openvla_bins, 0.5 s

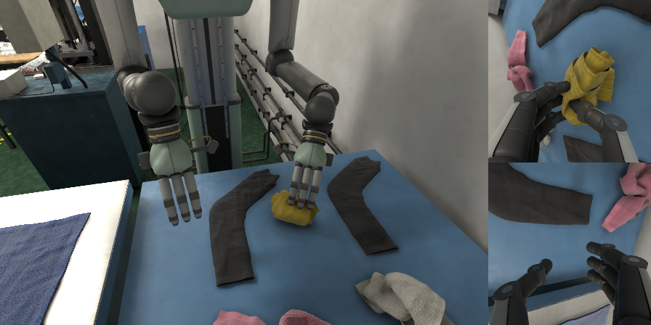R -126 94 524, 15 94 30, 32 24 -91, 50, tips 0 -35 145, 23 32 146, 0 33 147, -23 33 146. L 142 97 625, -22 98 -4, 20 8 98, 5, tips 0 8 142, 23 -8 145, 0 -16 147, -23 -6 144. Base. Camera 1378, -2 -78 -62

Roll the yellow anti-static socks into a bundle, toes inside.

128 128 128 128 128 128 101 128 128 128 128 128 128 128 128 128 128 128 128 129 125 133 73 113 143 0 128 131 130 128 127 129 128 126 129 128 127 129 128 128 128
